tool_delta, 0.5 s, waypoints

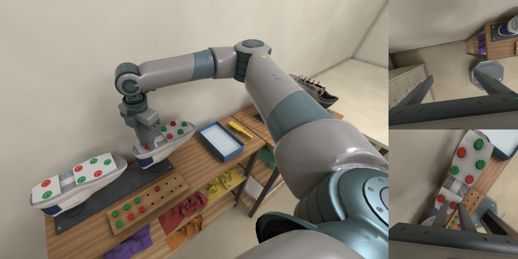R -171 479 420, 0 100 0, 84 0 -55, 31. L -649 360 -65, 0 100 0, 83 0 55, 128. Base. Head -33 44. Camera 655, 0 69 72, 100 0 0

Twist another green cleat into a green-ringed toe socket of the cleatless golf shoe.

R453538478500500447500 L500500500 B500500500
